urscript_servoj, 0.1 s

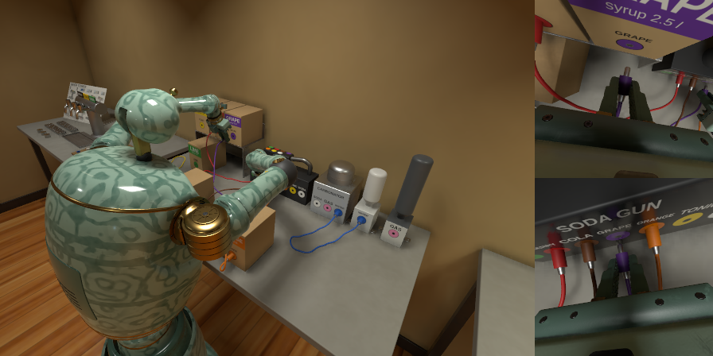R joints 108 4 -114 67 90 -70 95, 685 -15 62, 52 -2 -85, -2 -100 2, 17. L joints 124 41 -104 82 114 -86 66, 674 263 227, 43 0 -90, -1 -100 0, 16. Torso joints 220. Base. Camera -188 -601 732, 70 49 -51, 59 -80 4
servoj([1.8837, 0.0634, -1.9828, 1.1777, 1.5745, -1.2195, 1.6566]) # right
rq_move(217) # right
servoj([2.1587, 0.7138, -1.8116, 1.4326, 1.9819, -1.5029, 1.1575]) # left
rq_move(217) # left
set_torso([0.220])
set_base([0.000, 0.000, 0.0000])

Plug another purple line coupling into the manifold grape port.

servoj([1.8704, 0.0487, -1.9730, 1.1238, 1.5811, -1.2125, 1.6142]) # right
rq_move(254) # right
rq_move(255) # left
set_base([0.000, 0.000, -0.0001])
